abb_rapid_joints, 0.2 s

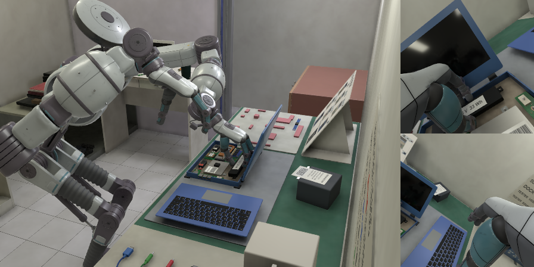R joints 137 92 -64 118 -97 94 -143, 560 -536 311, 1 0 -100, 97 -25 1, 119, tips 21 -14 152, 30 130 154, 6 130 155. L joints 137 7 -105 103 46 -70 92, 727 -256 36, 20 -4 -98, -93 30 -20, 32, tips 21 -31 153, 34 -83 155, 9 -83 155. Torso joints 280. Base. Camera 717 -1581 754, -9 91 -41, 100 10 -1
T_ROB_R: MoveAbsJ [136.9,92.0,-63.7,118.1,-96.7,93.9,-142.6], vmax, fine, tool0;
T_ROB_R: g_MoveTo 119.0;
T_ROB_R: Set_thumb [21.3,-13.6,151.9];
T_ROB_R: Set_index [29.9,129.6,153.6];
T_ROB_R: Set_middle [5.8,130.3,154.5];
T_ROB_L: MoveAbsJ [136.7,7.1,-105.3,103.1,46.2,-69.8,92.2], vmax, fine, tool0;
T_ROB_L: g_MoveTo 32.1;
T_ROB_L: Set_thumb [21.4,-30.8,153.2];
T_ROB_L: Set_index [33.7,-83.3,155.1];
T_ROB_L: Set_middle [8.8,-83.3,155.2];
Set_torso [280.2];
Set_base [0.0,0.0,0.0];

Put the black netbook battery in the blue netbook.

T_ROB_R: Set_thumb [21.2,-13.5,151.9];
T_ROB_L: MoveAbsJ [136.7,7.1,-105.3,103.1,46.1,-69.9,92.3], vmax, fine, tool0;
T_ROB_L: g_MoveTo 33.2;
T_ROB_L: Set_thumb [21.4,-29.9,153.4];
T_ROB_L: Set_index [33.7,-84.0,155.1];
T_ROB_L: Set_middle [8.8,-83.4,155.3];
